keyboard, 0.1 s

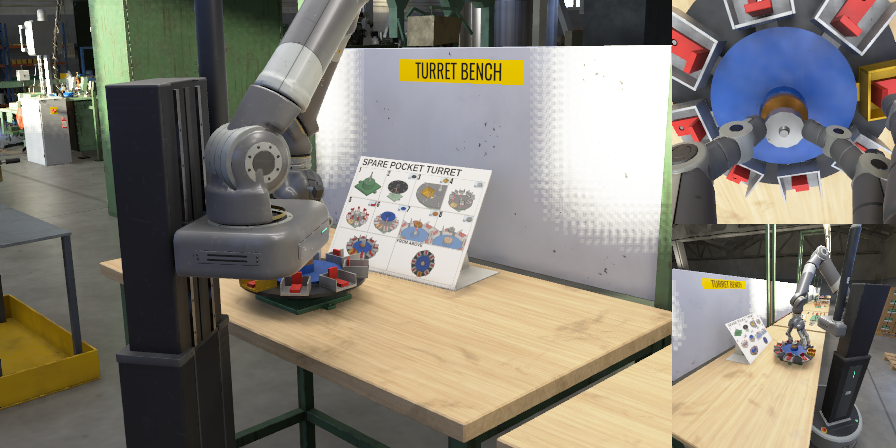R -92 460 1751, 0 100 0, -90 0 -44, 31, tips 0 -28 175, 30 97 176, 0 26 177, -30 95 176. Base. Camera 1450, -1 23 97, 100 3 0

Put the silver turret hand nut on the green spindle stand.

> x15
